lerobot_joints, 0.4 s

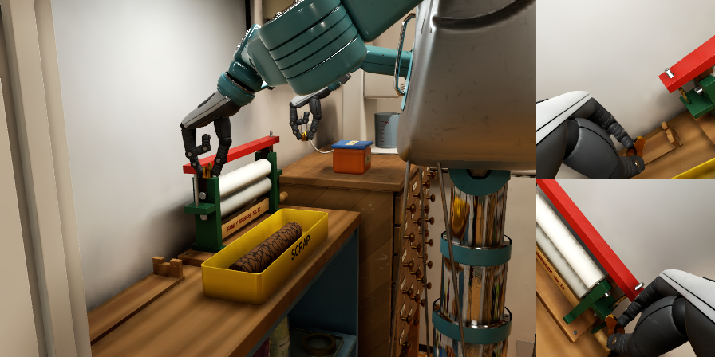R joints 22 50 -38 119 31 -68 37, 429 -239 218, 0 0 -100, 98 21 0, 4, tips 15 34 125, 15 61 126, 7 44 67. L joints 40 54 -60 121 23 -80 73, 434 249 228, 0 0 -100, -98 -20 0, 5, tips 15 -33 124, 16 -61 125, 7 -45 64. Torso joints 495. Base. Camera -28 1030 412, 40 -89 -22, -92 -40 -3
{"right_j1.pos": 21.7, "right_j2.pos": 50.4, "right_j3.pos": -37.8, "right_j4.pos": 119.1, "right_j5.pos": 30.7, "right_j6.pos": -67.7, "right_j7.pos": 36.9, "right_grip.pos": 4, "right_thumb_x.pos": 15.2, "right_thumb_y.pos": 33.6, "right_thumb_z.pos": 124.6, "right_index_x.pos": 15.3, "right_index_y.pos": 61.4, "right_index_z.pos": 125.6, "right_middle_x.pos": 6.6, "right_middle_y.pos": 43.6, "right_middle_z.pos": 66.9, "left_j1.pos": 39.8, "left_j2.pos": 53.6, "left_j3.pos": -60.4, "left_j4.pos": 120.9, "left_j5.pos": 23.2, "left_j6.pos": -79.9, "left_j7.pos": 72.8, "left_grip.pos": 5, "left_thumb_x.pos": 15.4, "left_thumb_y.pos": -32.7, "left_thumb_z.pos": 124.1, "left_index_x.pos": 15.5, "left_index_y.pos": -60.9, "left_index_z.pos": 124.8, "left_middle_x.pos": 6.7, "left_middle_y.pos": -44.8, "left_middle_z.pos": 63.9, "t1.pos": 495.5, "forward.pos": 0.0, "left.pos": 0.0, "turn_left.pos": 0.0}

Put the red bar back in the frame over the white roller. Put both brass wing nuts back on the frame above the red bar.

{"right_j1.pos": 34.1, "right_j2.pos": 42.5, "right_j3.pos": -38.1, "right_j4.pos": 112.2, "right_j5.pos": 33.5, "right_j6.pos": -77.1, "right_j7.pos": 35.0, "right_grip.pos": 0, "right_thumb_x.pos": 15.5, "right_thumb_y.pos": 38.7, "right_thumb_z.pos": 123.2, "right_index_x.pos": 16.1, "right_index_y.pos": 55.9, "right_index_z.pos": 124.4, "right_middle_x.pos": 6.4, "right_middle_y.pos": 43.7, "right_middle_z.pos": 66.5, "left_j1.pos": 49.1, "left_j2.pos": 39.5, "left_j3.pos": -60.1, "left_j4.pos": 112.3, "left_j5.pos": 26.0, "left_j6.pos": -87.5, "left_j7.pos": 67.6, "left_grip.pos": 0, "left_thumb_x.pos": 15.5, "left_thumb_y.pos": -36.1, "left_thumb_z.pos": 123.5, "left_index_x.pos": 15.8, "left_index_y.pos": -57.8, "left_index_z.pos": 123.9, "left_middle_x.pos": 6.6, "left_middle_y.pos": -44.3, "left_middle_z.pos": 65.9, "t1.pos": 495.5, "forward.pos": 0.0, "left.pos": 0.0, "turn_left.pos": 0.0}
